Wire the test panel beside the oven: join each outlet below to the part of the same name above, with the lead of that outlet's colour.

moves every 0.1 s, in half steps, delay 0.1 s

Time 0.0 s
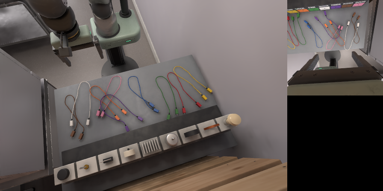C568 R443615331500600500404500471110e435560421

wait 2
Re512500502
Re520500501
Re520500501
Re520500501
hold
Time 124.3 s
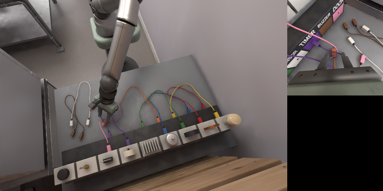C568 R445688294473585455415501552041e485592393

R542470560500502502500
R553492572
R558506577502502500500
R551510572502504500500
R532508545
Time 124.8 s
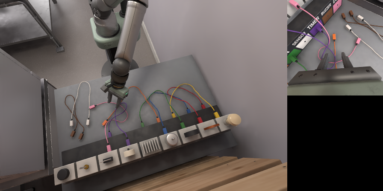C568 R458683312472585456416500554041e493586411

hold
hold
R500500500
R505502507500500500473
R524514532
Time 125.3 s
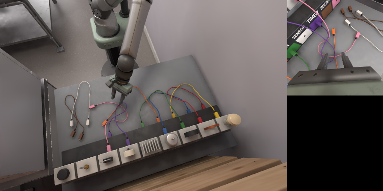C568 R461684316471585456416500554041e497586416

R543524554
R541524554
R527520538
R513512520
hold
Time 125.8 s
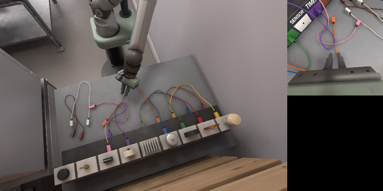C568 R469689327471585456416500554014e502588426

hold
hold
R477496491500498500518
R451490477
R430486462500498498500
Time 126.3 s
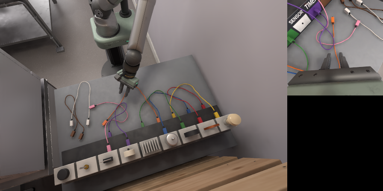C568 R466688326471585456416500554032e501587425

R426486452500496500500
R432490434
R451494419500498500500
R466498409
R478502410
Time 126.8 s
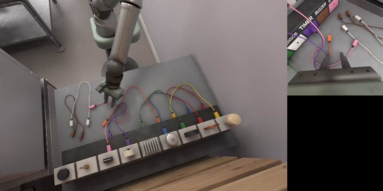C568 R449686308473585455415500552032e488584408

R488504426e493538447
R491502446
R496500471
hold
hold
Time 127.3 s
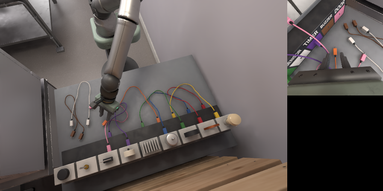C568 R446686293473585455415500552032e486592395

hold
R495522491500502500492
R490542483500506500500
R490544483
R495536489500502500500
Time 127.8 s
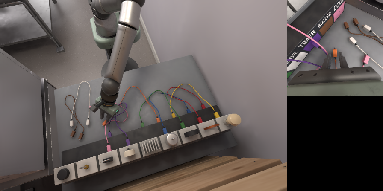C568 R445691291472585456416500554024e486595392

R495530493
R497528494
R498516498
hold
R500500500
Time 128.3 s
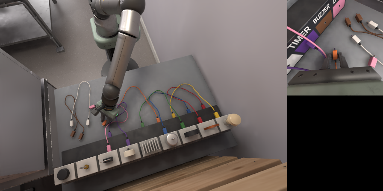C568 R444699289471585456416500555024e486600387

R500500500500500500475
hold
hold
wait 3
R505470497500494500500
R509438493500488500500
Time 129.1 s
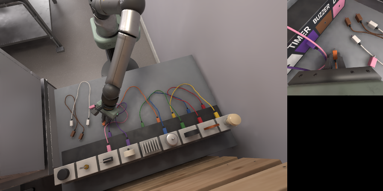C568 R444699289471585456416500555013e486600387

R513418494500484500500
R515410492500480500500
R519406491500478500500
R526408489500476498500
R546424488500472500500e478464525
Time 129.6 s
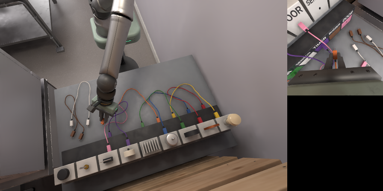C568 R448677287479585452408500540013e479587395

R564442487500468500500e485476518
R585470485500464500500e489486509
R591488486500462500500e492494501
R599500487500462498500e495502493
R601504486500462498500
